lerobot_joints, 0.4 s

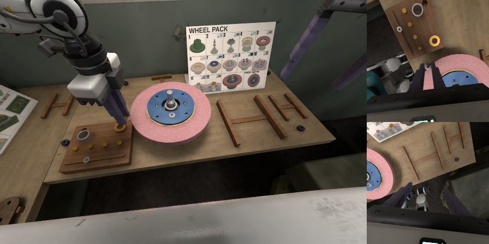R joints 149 61 -122 108 -59 103 69, 370 -320 302, 0 0 -100, -45 -89 0, 96. L joints 120 38 -112 111 -69 81 -32, 409 154 164, 0 1 -100, 99 -17 0, 20. Torso joints 382. Base. Head -5 54. Camera 143 -7 482, 58 -6 -81, -9 -100 0
{"right_j1.pos": 149.1, "right_j2.pos": 60.8, "right_j3.pos": -121.8, "right_j4.pos": 107.8, "right_j5.pos": -58.7, "right_j6.pos": 102.8, "right_j7.pos": 69.2, "right_grip.pos": 75, "left_j1.pos": 119.9, "left_j2.pos": 37.8, "left_j3.pos": -111.6, "left_j4.pos": 111.2, "left_j5.pos": -69.3, "left_j6.pos": 80.6, "left_j7.pos": -32.4, "left_grip.pos": 16, "t1.pos": 382.4, "forward.pos": 0.0, "left.pos": 0.0, "turn_left.pos": 0.0, "pan.pos": -5.4, "tilt.pos": 54.0}

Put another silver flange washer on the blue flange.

{"right_j1.pos": 149.1, "right_j2.pos": 60.8, "right_j3.pos": -121.7, "right_j4.pos": 107.6, "right_j5.pos": -58.5, "right_j6.pos": 102.9, "right_j7.pos": 69.2, "right_grip.pos": 75, "left_j1.pos": 117.1, "left_j2.pos": 22.6, "left_j3.pos": -109.9, "left_j4.pos": 93.1, "left_j5.pos": -65.5, "left_j6.pos": 81.1, "left_j7.pos": -34.1, "left_grip.pos": 0, "t1.pos": 381.3, "forward.pos": 0.0, "left.pos": 0.0, "turn_left.pos": 0.0, "pan.pos": -5.5, "tilt.pos": 54.1}
